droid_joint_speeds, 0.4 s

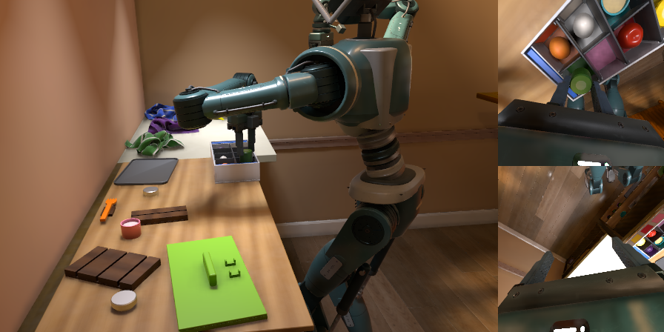R joints -1 121 29 125 -49 92 -136, 296 -293 1160, 0 0 -100, 0 100 0, 110. L joints 78 40 -83 124 -98 95 74, 350 119 941, 0 0 -100, -16 -99 0, 40. Torso joints 400. Base. Camera -413 1197 1332, 54 -78 -32, -82 -57 -2

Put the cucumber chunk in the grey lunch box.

[0.00, 0.00, 0.00, 0.00, 0.00, 0.00, 0.00, 0.00, -0.17, 0.00, -0.13, -0.05, -0.25, -0.14, -0.04, 0.66, 0.000, 0.000, 0.000, 0.000]
